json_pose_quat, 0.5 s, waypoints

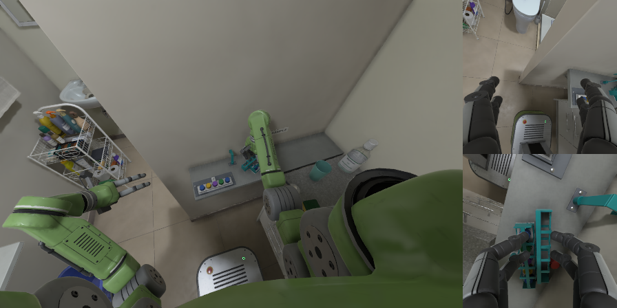R 518 -254 974, 0 0 -100, 89 45 0, 34, tips 18 -25 147, 18 25 147, -18 26 147, -18 -25 147. L 448 288 1077, 55 -25 -80, 8 -94 34, 126, tips 18 74 147, 18 -74 147, -18 -74 147, -18 74 147. Base. Head -16 53. Camera 104 -20 1624, 58 -17 -80, -28 -96 0
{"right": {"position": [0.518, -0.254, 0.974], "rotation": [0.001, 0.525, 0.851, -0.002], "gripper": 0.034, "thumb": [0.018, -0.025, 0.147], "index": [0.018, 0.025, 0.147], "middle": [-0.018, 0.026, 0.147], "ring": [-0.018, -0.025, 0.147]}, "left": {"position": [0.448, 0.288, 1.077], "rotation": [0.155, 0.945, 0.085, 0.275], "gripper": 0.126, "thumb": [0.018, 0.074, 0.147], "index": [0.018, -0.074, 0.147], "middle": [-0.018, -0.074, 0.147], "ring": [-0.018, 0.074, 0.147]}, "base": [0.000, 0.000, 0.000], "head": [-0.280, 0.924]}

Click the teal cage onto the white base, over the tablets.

{"right": {"position": [0.521, -0.267, 0.963], "rotation": [0.001, 0.535, 0.845, -0.005], "gripper": 0.008, "thumb": [0.018, -0.015, 0.145], "index": [0.018, 0.013, 0.145], "middle": [-0.018, 0.012, 0.145], "ring": [-0.018, -0.014, 0.145]}}
